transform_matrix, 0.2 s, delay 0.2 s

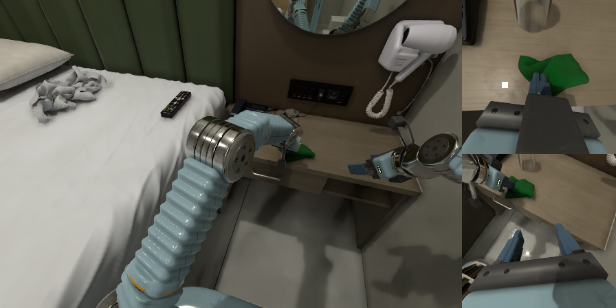R 570 -201 158, 61 28 -74, 58 -79 17, 66. L 727 11 25, 58 -9 -81, -16 -99 0, 2. Camera 52 24 592, 70 22 -68, 31 -95 0
right matrix: 0.539 0.584 0.607 0.570 0.540 -0.793 0.283 -0.201 0.646 0.175 -0.743 0.158; gripper: 0.066
left matrix: 0.800 -0.163 0.577 0.727 -0.134 -0.987 -0.093 0.011 0.585 -0.003 -0.811 0.025; gripper: 0.002

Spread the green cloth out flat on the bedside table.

right matrix: 0.539 0.584 0.607 0.571 0.540 -0.793 0.283 -0.200 0.646 0.175 -0.743 0.158
left matrix: 0.799 -0.176 0.575 0.728 -0.143 -0.984 -0.103 -0.001 0.584 0.000 -0.811 0.024; gripper: 0.000
